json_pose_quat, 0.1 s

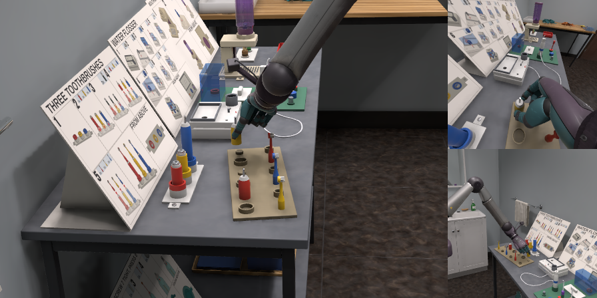R 593 -271 71, 49 -17 -86, -33 -94 0, 10, tips 15 28 124, 15 62 125, 6 44 66, -10 41 58, -21 41 53. Base. Camera 817 1308 718, -11 -91 -40, -99 14 -5
{"arm": {"position": [0.593, -0.271, 0.071], "rotation": [0.044, 0.950, -0.164, 0.263], "gripper": 0.010, "thumb": [0.015, 0.028, 0.124], "index": [0.015, 0.062, 0.125], "middle": [0.006, 0.044, 0.066], "ring": [-0.010, 0.041, 0.058], "little": [-0.021, 0.041, 0.053]}, "base": [0.000, 0.000, 0.000]}

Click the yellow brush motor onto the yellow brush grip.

{"arm": {"position": [0.626, -0.236, 0.101], "rotation": [0.051, 0.945, -0.188, 0.262], "gripper": 0.000, "thumb": [0.016, 0.043, 0.120], "index": [0.017, 0.047, 0.121], "middle": [0.006, 0.044, 0.064], "ring": [-0.010, 0.041, 0.057], "little": [-0.021, 0.041, 0.052]}}
